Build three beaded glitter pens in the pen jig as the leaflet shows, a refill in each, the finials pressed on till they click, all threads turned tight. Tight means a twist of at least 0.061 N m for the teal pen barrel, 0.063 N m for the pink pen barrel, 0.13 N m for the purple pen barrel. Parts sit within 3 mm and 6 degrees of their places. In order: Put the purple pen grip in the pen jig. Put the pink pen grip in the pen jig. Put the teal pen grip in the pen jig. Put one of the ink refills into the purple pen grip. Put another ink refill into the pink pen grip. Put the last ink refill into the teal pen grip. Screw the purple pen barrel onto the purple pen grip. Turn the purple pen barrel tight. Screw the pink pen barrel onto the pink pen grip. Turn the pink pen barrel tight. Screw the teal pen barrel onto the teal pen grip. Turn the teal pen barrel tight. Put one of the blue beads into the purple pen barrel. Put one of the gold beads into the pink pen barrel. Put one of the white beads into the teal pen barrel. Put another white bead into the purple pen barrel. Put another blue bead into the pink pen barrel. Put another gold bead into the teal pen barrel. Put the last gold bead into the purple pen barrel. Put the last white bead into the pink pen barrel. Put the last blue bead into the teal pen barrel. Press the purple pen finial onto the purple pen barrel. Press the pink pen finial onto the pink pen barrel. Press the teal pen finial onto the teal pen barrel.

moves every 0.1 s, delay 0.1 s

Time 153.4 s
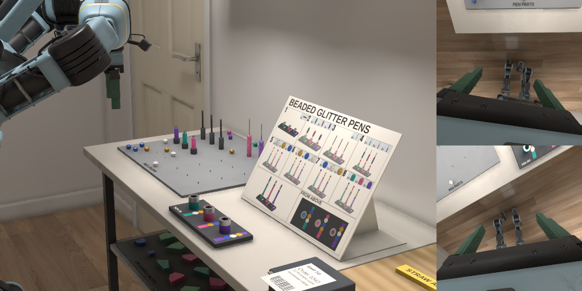C517 R435594649501600501525500403110e432553573 L397594707500600500525500403110e367553776

hold
R500497500e507510502 L500497500e506505501
R499489500e515521507 L499489500e515510501
R500481500500500499500e517522511 L500481500e518508499
R500476500e513516513 L500477500500500499500e516503497
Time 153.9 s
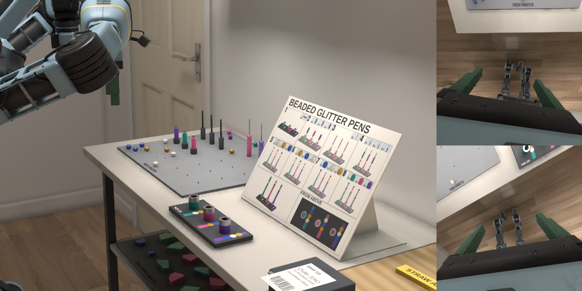C517 R434589649501600501525500403110e436559575 L397589707500600500525500403110e372555776

R500477500e509511514 L500477500e513500496
R500482501e506509513 L500481500500500500500e511500496
R501491500500500501500e503505508 L501491500500500501500e510504497
R501499500 L501499500500500501500e508507498
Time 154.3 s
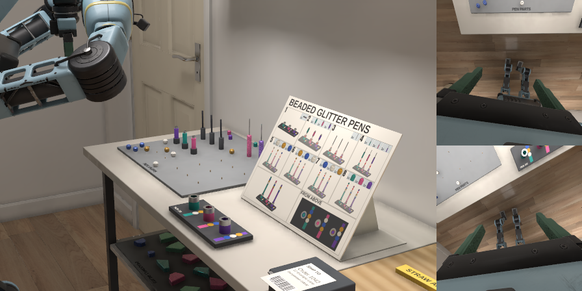C517 R435582649501600501525501403110e439563580 L397582707500600500525500403110e377556775

Le504505499
hold
hold
hold
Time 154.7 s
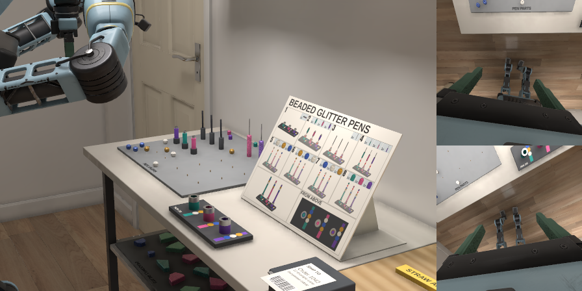C517 R435582649501600501525501403110e439563580 L397582707500600500525500403110e378557775

B503498496
B512494484
B525487468
B538480452
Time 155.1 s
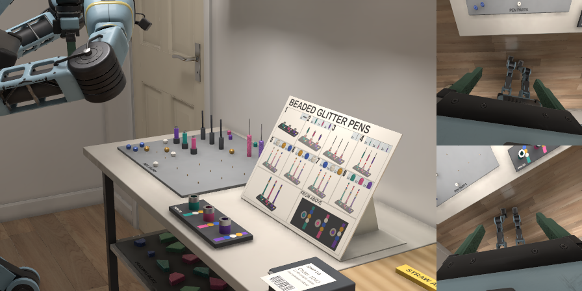C517 R439582643501600501520500402110e441563574 L403582702500600500520500402110e389557771

B546474441
B551471434
B552471433
B549472436
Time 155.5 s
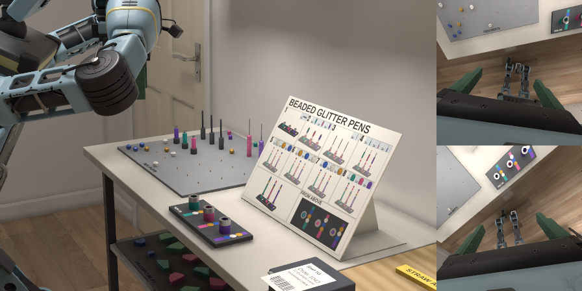C517 R460582615501600501502501400110e448563546 L437582679500600500501500400110e434557750

B542476445
B532482457
B520489473
B508496489
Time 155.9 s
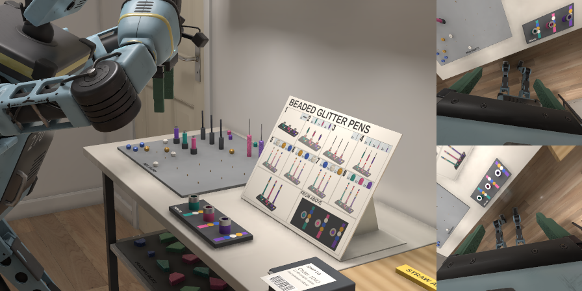C517 R472583592501600501488501401110e450563526 L457582659499600501488501401110e463557730

hold
hold
hold
hold
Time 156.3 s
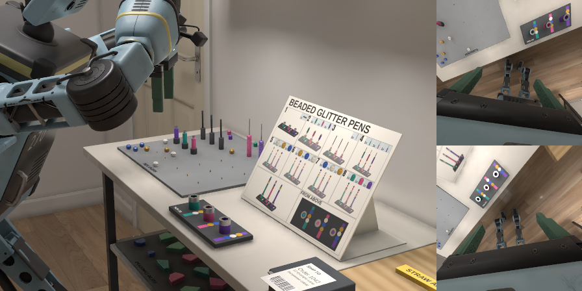C517 R470582593501600500488501401110e450563526 L456582660500600500488500401110e463557730

hold
hold
hold
hold
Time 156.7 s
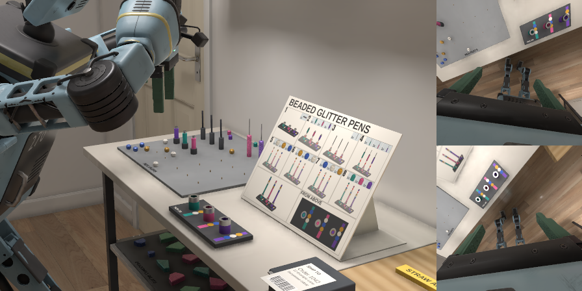C517 R471582592501600500488501401110e450563526 L456582660500600500488500401110e463557730

hold
R499500488e492496488 L505506512500498500460e490499516
R497500476e483492476 L510512526500495500460e478498534
R496499467e476488468 L515517538500493500460e467499546
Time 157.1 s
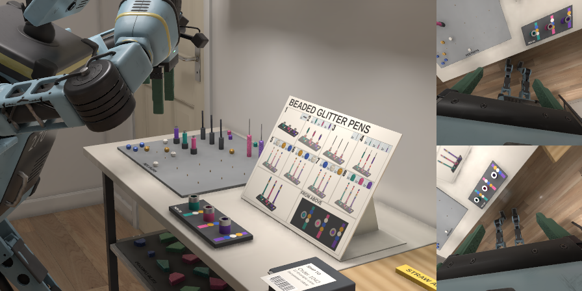C517 R470582587501600501488501401110e446561521 L458585665500600500491500400092e459557737

R496500462e471487466 L517520545500493500460e464507546
R496500459e468488467 L516523550500493500463e464518543
R496500459e467489470 L514524551500493500500
R496499459e466490472 L509523552500493499500
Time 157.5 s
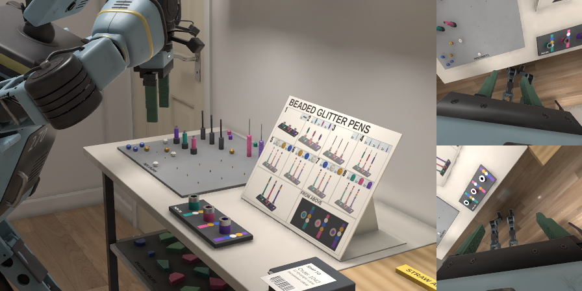C517 R469582570501600501488501401110e433556507 L465594685499600500502500400040e443563755

R496500459e465490475 L505522552501492499500
R495500459e468496478 L503522552501491500500
R496500460e473503481 L501523552500492500500
R497499466e479506485 L501523552500492500500
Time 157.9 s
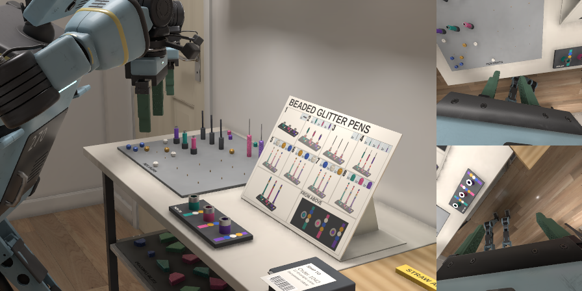C517 R467582553501600501488501401110e420555497 L466604708500600500514500401040e424572768

R498500474 L500523552501491500500
R499500485 L500523553501491500500
L500522553500492500500
L500522553500492499500
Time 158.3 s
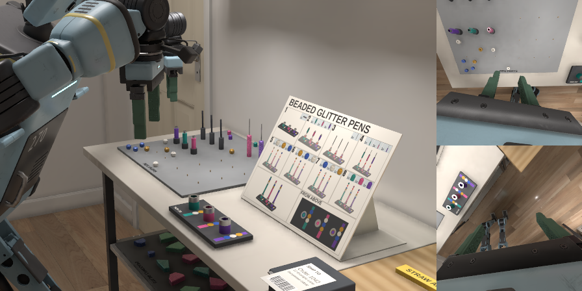C517 R466582545501600501488501401110e415556494 L466614730499600499526500403040e405578773

L500523552501492499500
L501523552501492500500
L501522552500492500500
L500522552500493500500
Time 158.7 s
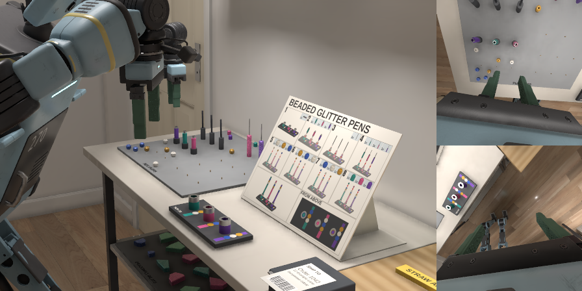C517 R466582546501600501488501401110e416556495 L466623752500600499537500407040e393579774

L500523552501493500500
L500523552501493500500e492502500
L500522550500494499500e495504500
L501522538500496499500
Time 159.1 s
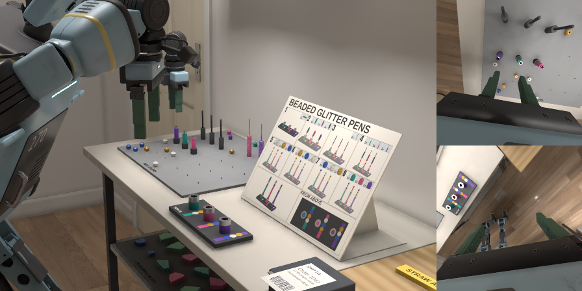C517 R466582546501600501488501401110e416556495 L466633775500600499546500411040e389580774

L501520523
L501512509501499500500
hold
hold
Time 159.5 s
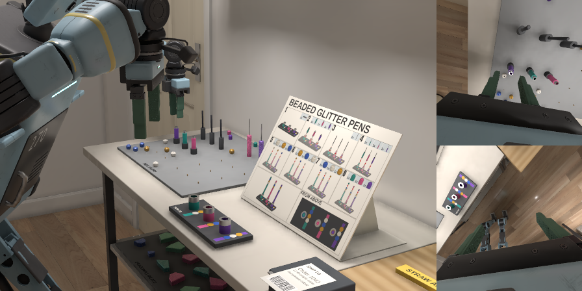C517 R466582546501600501488501401110e416556495 L466639781500600500548500412040e389580774

L500500500
L500502500
L499509497
L499517495
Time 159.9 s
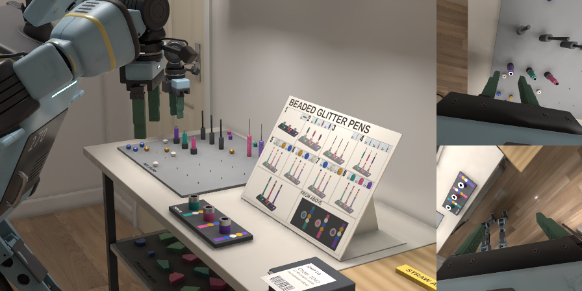C517 R466582546501600500488501401110e416556495 L465640780500600500548500412040e389580774

L499523495
L500524496
L500521498
L500516500
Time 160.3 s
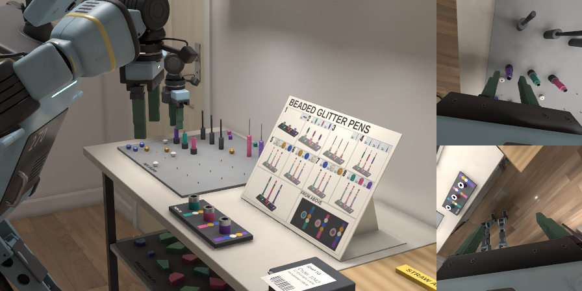C517 R466582546501600500488501401110e416556495 L465650779500600500548500412040e390580774

L500509500
L500503500
hold
L500500500500500500470
hold
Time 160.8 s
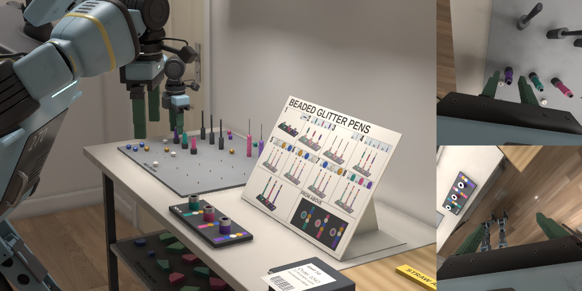C517 R466582546501600500488501401110e416556495 L465652779500600500548500412040e391580774

hold
hold
hold
hold
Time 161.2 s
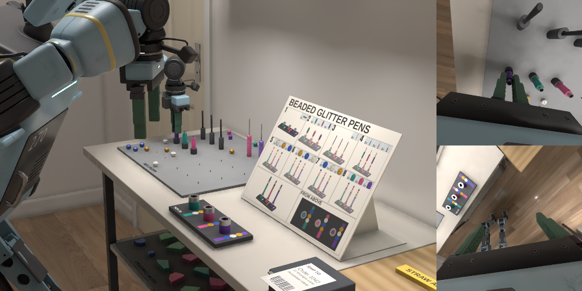C517 R466582546501600500488501401110e416556495 L465652779500600500548500412013e391580774

L500498500
L499489500
L500477499
L501465493e495501500
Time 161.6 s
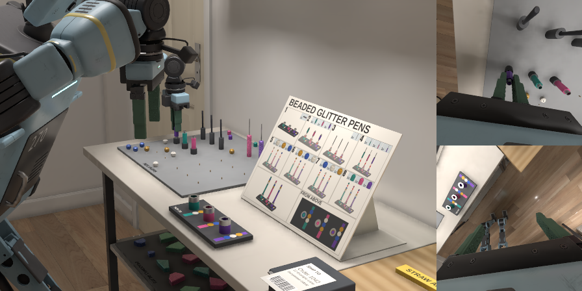C517 R466582546501600500488501401110e416556495 L465648779500600500548500412013e389580774

L503461484e499503500
L507473468
L510489453
L511499446
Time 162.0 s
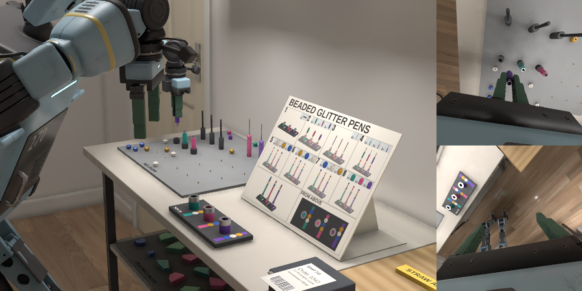C517 R466582546501600500488501401110e416556495 L468636766500600500548500412013e391580774

R500500500 L511501446
L510501446
L511501446
L511501446
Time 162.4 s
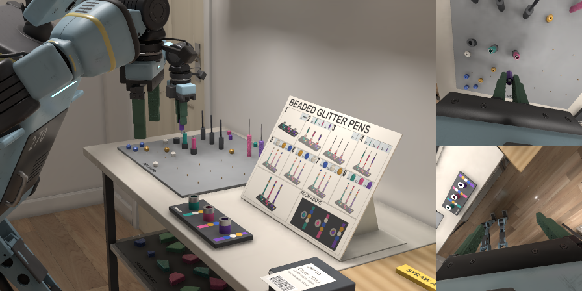C517 R466582546501600500488501401110e416556495 L473637743500600501548501412013e402579774

L511501445499501500500
L511501445
L511501446e542500489
L511501446e544497485
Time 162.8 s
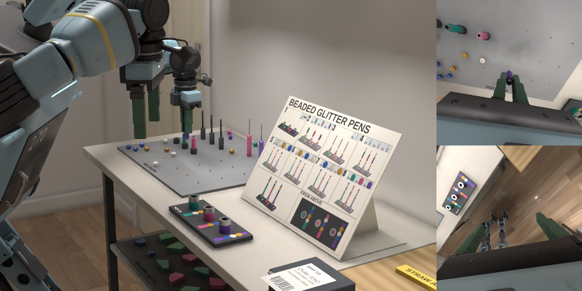C517 R466582546501600500488501401110e416556495 L477637720500600500547500412013e419580770

L511499446
L510500446
L511501446
L511501445e546498468
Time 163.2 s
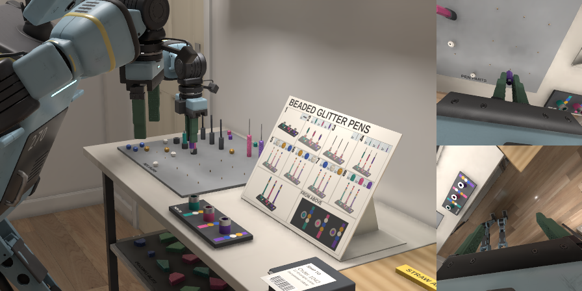C517 R466582546501600500488501401110e415556495 L482637696500600500547500412013e439579760

L511501445
L511500446
L510501446
L510500446e535499457
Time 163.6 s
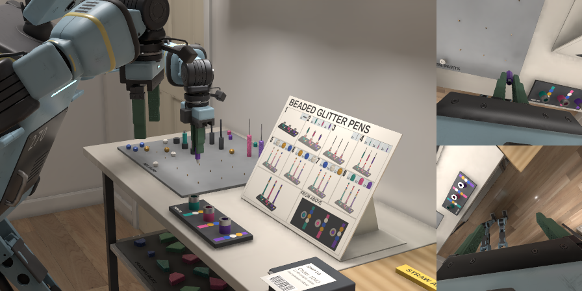C517 R466582546501600500488501401110e415556495 L487637673500600500547500412013e457579744

L511500446e532498454
L511500446e528499453
L510500446e524500452
L510501446e520501451
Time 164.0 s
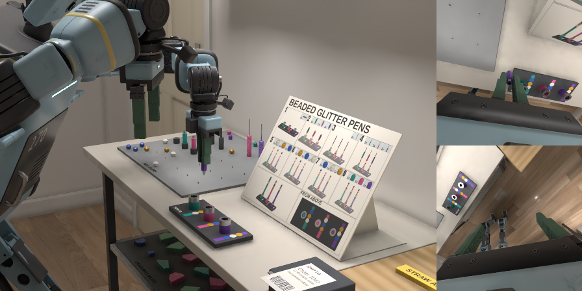C517 R466582546501600500488501401110e416556495 L491638650500600500547500412013e470579723

L511501446e517501449
L511501446e513501449
L510501447e510502446
L510499446e506501445
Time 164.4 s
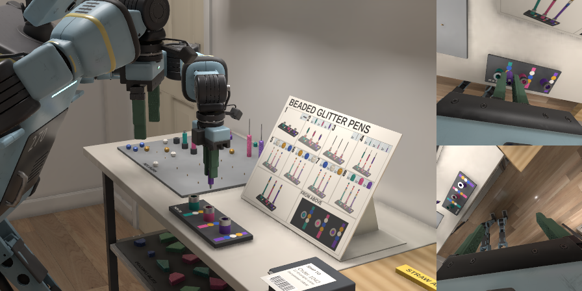C517 R466582546501600500488501401110e416556495 L496638627500600501547500412013e476579701

L510501446e502502445
L511500447499501500500e498502444
L511501450e494502446
L508506461
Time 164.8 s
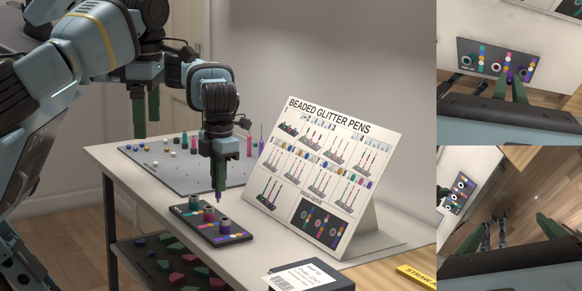C517 R466582546501600500488501401110e416556495 L501638604499600500547500412013e475580676

L505511475
L503509490
hold
L501500501
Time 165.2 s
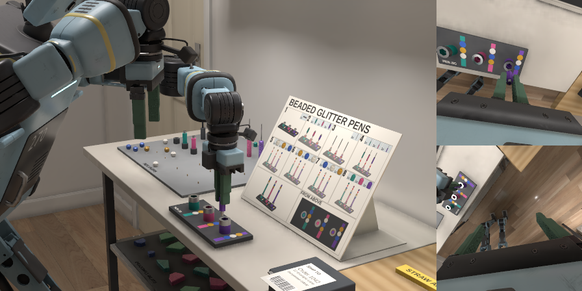C517 R466582546501600500488501401110e416556495 L502641597500600500547500412013e474582669

hold
hold
L502501501
L503503503
L504504504
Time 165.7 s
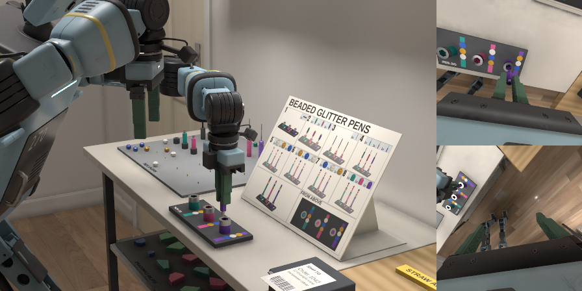C517 R466582546501600500488501401110e416556495 L503642598500600500547500412013e474582669

L503504503
L502505501
L500506500
L500506500
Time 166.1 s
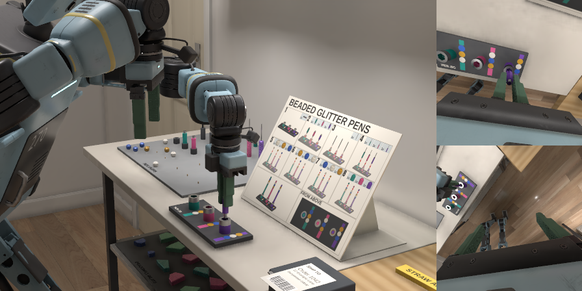C517 R466582546501600500488501401110e416556495 L504644599500600500547500412013e474584670

L500505500
L500505500
L500506500
L500506500
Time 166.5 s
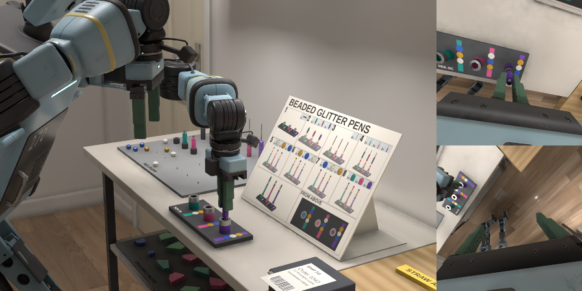C517 R466582546501600500488501401110e416556495 L504646599500600500547500412013e474585669

L500506500
L500506500
L500500500
hold
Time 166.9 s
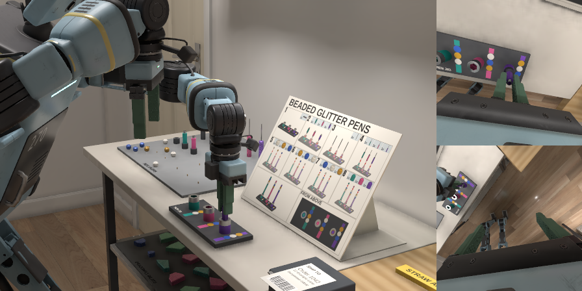C517 R466582546501600500488501401110e416556495 L503648599500600500547500412013e473586669

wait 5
L500501500
hold
hold
L500501500
L500501500
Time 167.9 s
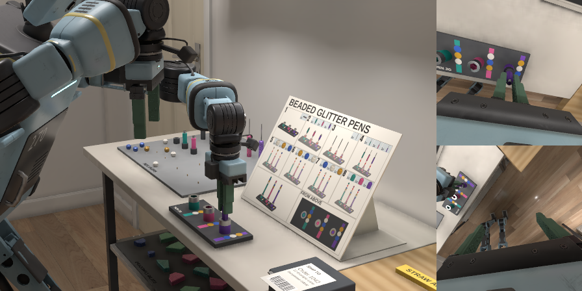C517 R466582546501600500488501401110e416556495 L503648599500600500547500412013e474586669

hold
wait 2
L500500501
hold
hold
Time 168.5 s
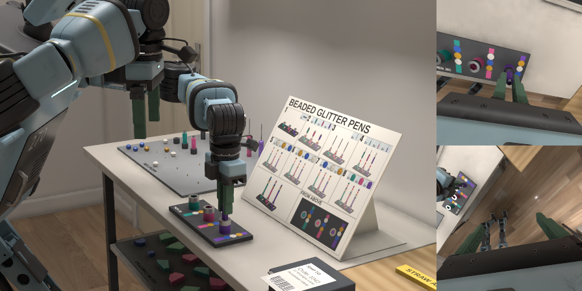C517 R466582546501600500488501401110e416556495 L503648599500600500547500412013e474586670

L500500500
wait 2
L500501500
L500504500
L500506500
L500506500
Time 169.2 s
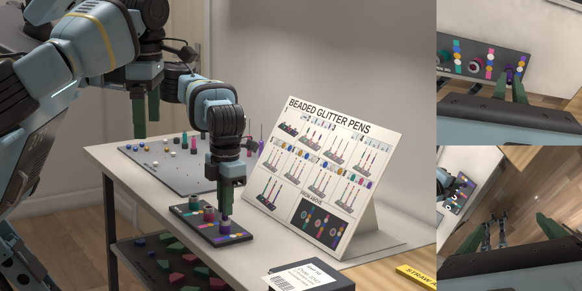C517 R466582546501600500488501401110e416556495 L503649599500600500547500412013e473587669

L500504500
hold
hold
L500500500500500500512
hold
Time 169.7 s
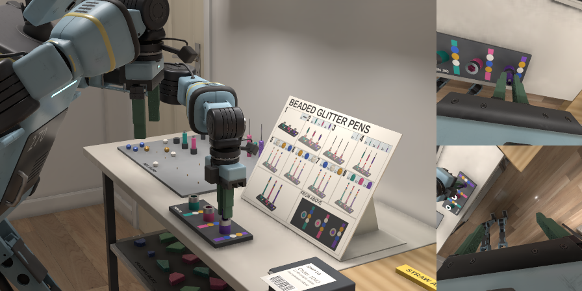C517 R466582546501600500488501401110e416556495 L503650599500600500547500412013e473587669

hold
hold
L500497500
L500486500
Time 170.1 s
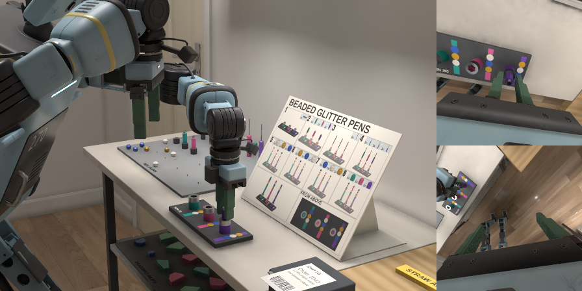C517 R466582546501600500488501401110e416556495 L503650599500600500547500412025e473587669

L499477506500500500515
L494479522
L489486539e509490544
L486493549e507493553
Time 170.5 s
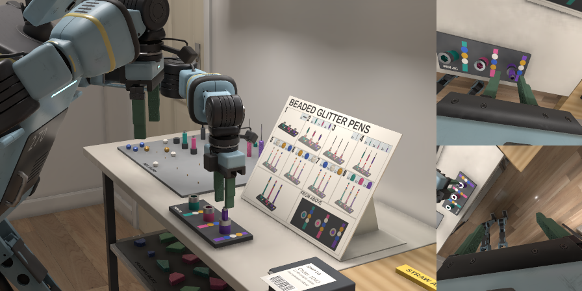C517 R466582545501600501488501401110e416556495 L502642605500600500547500412040e476583680

L485497552e502497557
L484499553e498499556
L485500553e495499553
L485501553e491499553
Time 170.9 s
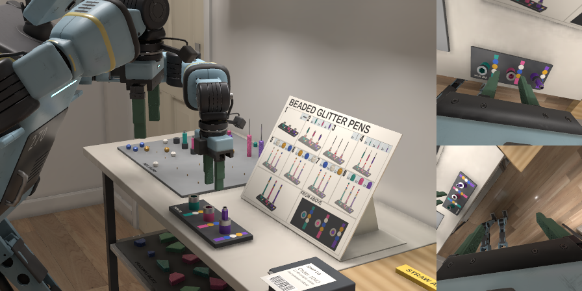C517 R466582546501600501488501401110e415556494 L495641627501600499547499412040e475582704

L486500554e487499552
L488499554501499500500e483498552
L489500554e480499550
L490499553e477498548
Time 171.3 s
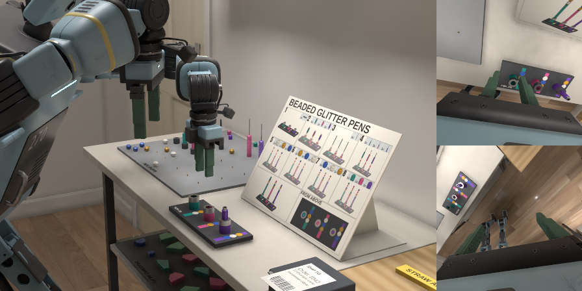C517 R466582546501600501488501401110e415556494 L489641649501600500547499412040e468581726

L491499554e473498547
L493499554e470499544
L494499554e467499542
L495499554e464499540
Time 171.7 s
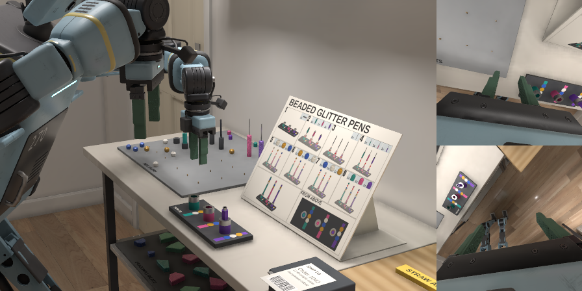C517 R466582546501600501488501401110e415556494 L486640672501600500547500412040e455580746

L496499554e462499537
L497499554e461498533
L497500554
L497499554
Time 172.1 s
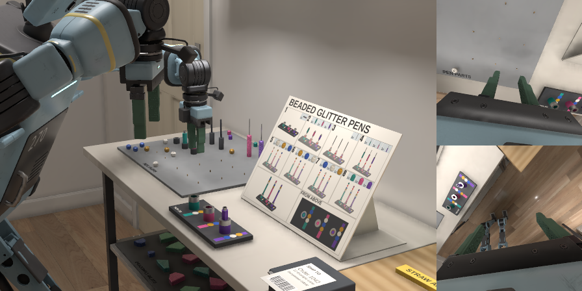C517 R466582546501600501488501401110e416556495 L484640696500600500547500412040e438580761

L497499555
L497499555
L496499554
L496499554
